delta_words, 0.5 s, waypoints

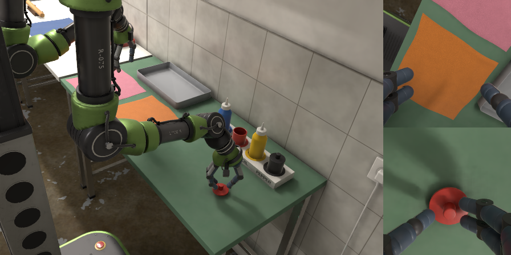R 161 807 801, 0 100 0, -100 0 4, 28, tips 0 -23 146, 12 22 147, -12 22 146. L -211 623 1229, 0 100 0, 46 0 89, 77, tips 0 48 146, 12 -47 147, -12 -47 147. Base. Camera 845, 5 59 80, 100 -8 0

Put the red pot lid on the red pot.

R down 5 tipaway 0 close 17t500510500i500491500m500492500 L right 0 open 1t500500500i500500500m500500500 B500500500
